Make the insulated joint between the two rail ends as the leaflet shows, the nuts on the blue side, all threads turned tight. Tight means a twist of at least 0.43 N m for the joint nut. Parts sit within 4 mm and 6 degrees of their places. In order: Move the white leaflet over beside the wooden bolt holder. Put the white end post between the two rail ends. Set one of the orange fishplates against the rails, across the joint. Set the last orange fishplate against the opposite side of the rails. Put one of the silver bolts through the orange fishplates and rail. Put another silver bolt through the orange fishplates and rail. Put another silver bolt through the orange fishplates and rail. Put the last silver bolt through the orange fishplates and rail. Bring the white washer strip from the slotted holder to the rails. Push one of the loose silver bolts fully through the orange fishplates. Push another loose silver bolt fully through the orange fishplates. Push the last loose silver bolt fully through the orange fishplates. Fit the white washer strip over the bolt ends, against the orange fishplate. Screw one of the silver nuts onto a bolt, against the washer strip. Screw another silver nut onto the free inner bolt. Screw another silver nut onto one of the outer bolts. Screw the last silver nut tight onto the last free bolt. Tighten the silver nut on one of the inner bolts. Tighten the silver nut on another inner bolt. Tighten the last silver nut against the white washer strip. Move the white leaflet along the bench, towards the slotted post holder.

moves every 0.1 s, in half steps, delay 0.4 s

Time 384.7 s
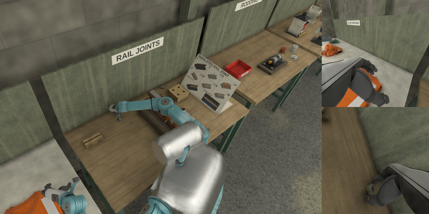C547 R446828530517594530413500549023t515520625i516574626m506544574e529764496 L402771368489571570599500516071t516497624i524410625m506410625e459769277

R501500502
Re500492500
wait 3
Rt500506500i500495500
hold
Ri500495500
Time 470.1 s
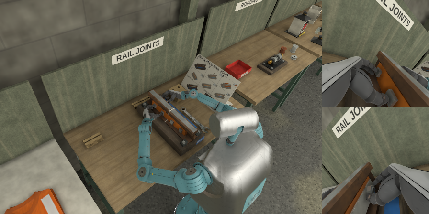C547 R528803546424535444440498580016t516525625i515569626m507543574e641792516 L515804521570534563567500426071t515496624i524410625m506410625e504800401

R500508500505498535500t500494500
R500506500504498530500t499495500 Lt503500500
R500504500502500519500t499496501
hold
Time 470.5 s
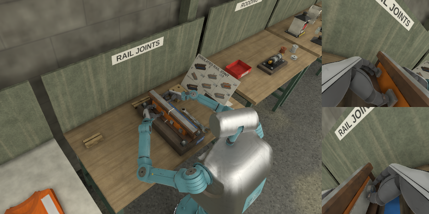C547 R528803546423529444440493579016t517526624i515570626m507543574e641794514 L515804521570534563567500426071t515496624i524410625m506410625e504800401

Rt499498501
Rt499498500
R499500498499500498500
R499500498487500490500t498499500
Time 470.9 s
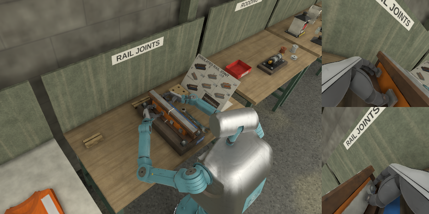C547 R528804546419516444442480579022t516521624i515572626m507543574e636803507 L515804521570534563567500426072t515496624i524410625m506410625e504800401

R497500500478500482500 Lt502500501
R498500501475500479500
R498500501478500482500
R498498501487500490500t501500500
R500500500496500495500t502500500
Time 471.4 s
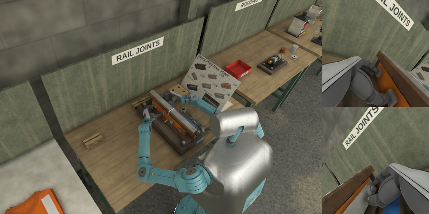C547 R528804546419517443441485579022t515520624i515572626m507543574e636802508 L515804521570534563567500426072t515496624i524410625m506410625e504800401

R500500500t502501500
Rt503501500
Rt502503500i500496500
Rt501505500i500494500
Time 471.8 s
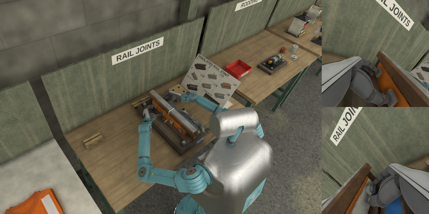C547 R528804546422517440440504580023t513520624i515572626m507543574e638797512 L515804521570534563567500426071t515496625i524410625m506410625e504800401

Ri500494500 Lt503500499
Rt500505500i500494500
R498500501t500504500i500494500
Rt500504500i500494500
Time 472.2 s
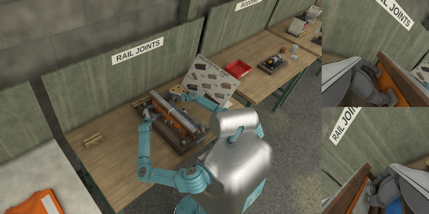C547 R528804546422518440440504580022t514520624i515572626m507543574e639797512 L515804521570534563567500426071t515496625i524410625m506410625e504800401

Rt501505500i501493500
Rt501507499i501492498
Rt502520494i504480492m500500497
Rt504532487i506469484
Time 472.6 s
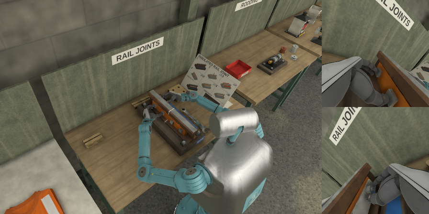C547 R528804546422518440440504580013t515526624i515564626m507543574e638797512 L515804521570534563567500426072t515496624i524410625m506410625e504800401

Rt504535485i507466482m500500497 Lt502500501
Rt504536485i506465482m500500497
Rm500500497
Rm500500497
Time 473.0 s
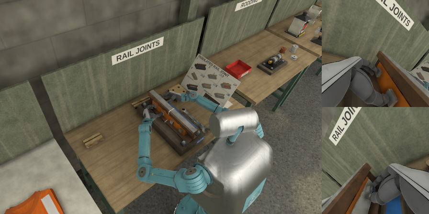C547 R528804546422518440440504580010t515528625i516561626m507544573e638797512 L515804521570534563567500426072t515497624i524410625m506410625e504800401

Rm500500497
hold
Rm500500497
hold
Rm500500497
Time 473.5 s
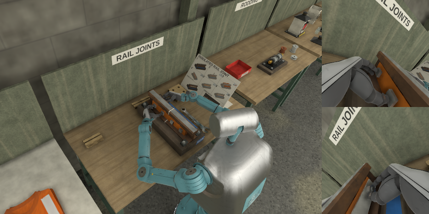C547 R528804546422518440440504580009t515528624i516561626m507544568e638797512 L515804521570534563567500426072t515496625i524410625m506410625e504800401

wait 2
R500498500488500492500m500501498
R500498500476500481500e508464522
R500500500473500476500
R500500500473500476500
R501500502473500476500
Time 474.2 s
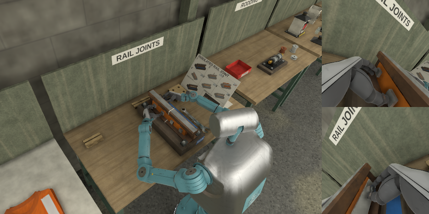C547 R528804546422518440440505580009t515528624i516561626m507544564e638797512 L515804521570534563567500426072t515496625i524410625m506410625e504800401

R501502502473500476500t510535485
R501502502474500478500
R503500500477500478500
R502500499478500479500t512536484
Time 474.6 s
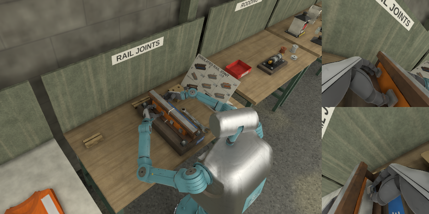C547 R528803546425518437443531576009t510529624i516560626m507545562e639790516 L515804521570534563567501426072t515497625i524410625m506410625e504800401

R500500500479500481500
R503500500479498484500 Lt502499499
R503500500480498485500
R502500499483498486500t514536484
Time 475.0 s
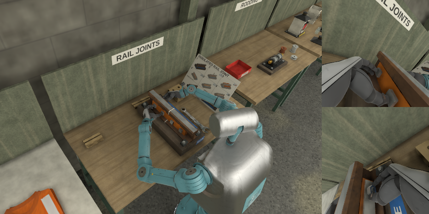C547 R528804546427518434450553569009t510529624i517560626m507545562e636784518 L515804521570534563567500426072t515497625i524410625m506410625e505800401

R502500499486500486500
R503500500487500487500
R503500500488498492500
R502500499493498495500t516536484i506467483 Lt502499501
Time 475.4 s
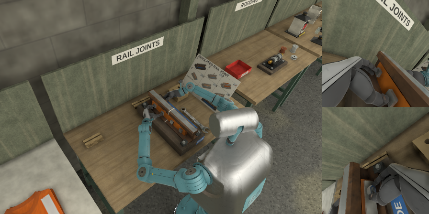C547 R528804546429516431457568560008t509529624i517560626m507545562e631780519 L515804521570534563567500426072t515497624i524410625m506410625e505800401

hold
hold
hold
Rt513528490i504475489
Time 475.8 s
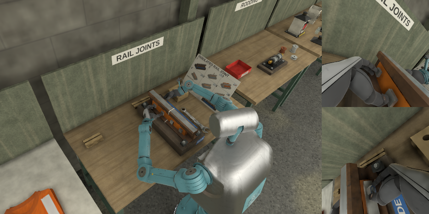C547 R528804546430515430462575554008t509529624i517560626m507545562e627777519 L515804521570534563567500426072t515497624i524410625m506410625e505800401

Rt505510498i501491497
Rt500499500i499500500
R502498499497500500500t500499500i499501500
Rt500498500i499501500
Rt500498500i500501500
Rt501495500i500504499m500500502
Rt503493500i499510499
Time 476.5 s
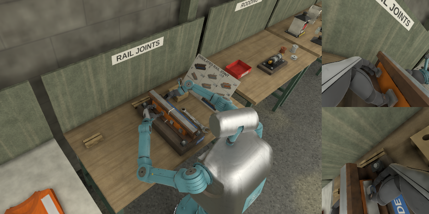C547 R528804546430516430463575554010t509528624i516561626m507545562e627777518 L515804521570534563567500426072t515497624i524410625m506410625e504800401

Rt504495500i499511498m499499508
R501500502t504498500i499507500m499498508
Rt503500500i500501500m500499508
Rm500500505
